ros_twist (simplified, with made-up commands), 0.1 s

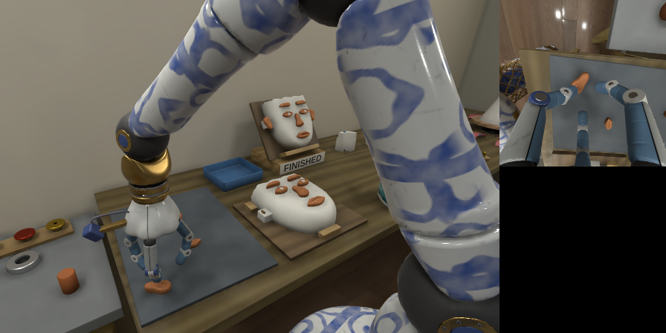R 446 172 42, 0 4 -100, 84 -54 -2, 44, tips 0 -18 147, 27 15 147, -36 21 147. Base. Camera 43 309 431, 68 -60 -42, -66 -75 1

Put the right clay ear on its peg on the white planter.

twist: {linear: {x: -0.022, y: 0.038, z: -0.011}, angular: {x: 0.01, y: 0.06, z: -0.11}}
gripper: {position: 0.043}
thumb: {thumb_x: 0.000, thumb_y: 0.000, thumb_z: 0.000}
index: {index_x: 0.000, index_y: 0.000, index_z: 0.000}
middle: {middle_x: 0.000, middle_y: 0.000, middle_z: 0.000}
cmd_vel: {linear: {x: 0.000, y: 0.000}, angular: {z: 0.00}}
